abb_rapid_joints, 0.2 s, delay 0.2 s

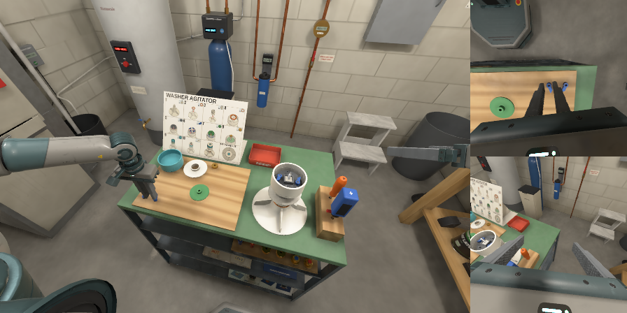R joints 28 50 3 125 -113 87 15, 611 -362 346, 69 35 -63, 37 -92 -11, 128. L joints 71 75 -96 116 -106 71 -129, 453 445 63, -1 0 -100, -12 99 0, 22. Torso joints 817. Base. Camera 133 20 704, 68 17 -71, 24 -97 0
T_ROB_R: MoveAbsJ [28.0,50.3,3.4,125.0,-112.7,87.4,14.9], vmax, fine, tool0;
T_ROB_R: g_MoveTo 128.0;
T_ROB_L: MoveAbsJ [70.8,74.7,-95.6,116.5,-105.9,71.1,-128.6], vmax, fine, tool0;
T_ROB_L: g_MoveTo 21.7;
Set_torso [817.2];
Set_base [0.0,0.0,0.0];

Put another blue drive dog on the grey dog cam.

T_ROB_R: MoveAbsJ [28.0,50.3,3.5,125.0,-112.7,87.4,14.9], vmax, fine, tool0;
T_ROB_L: MoveAbsJ [70.5,74.5,-95.7,116.3,-106.3,70.8,-128.3], vmax, fine, tool0;
Set_base [0.1,-0.1,0.0];
